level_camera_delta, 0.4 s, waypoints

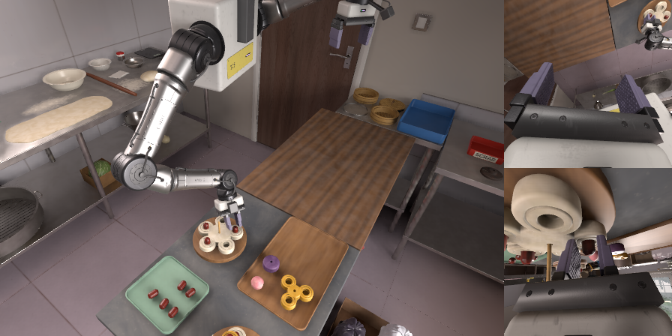R -43 875 726, 21 86 -46, 90 0 43, 28. L 296 278 930, -1 100 -2, -92 -2 -39, 94. Base. Camera 1740, 2 64 77, 100 -3 0

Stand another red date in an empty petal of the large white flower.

R489430485482467527500 B500500500
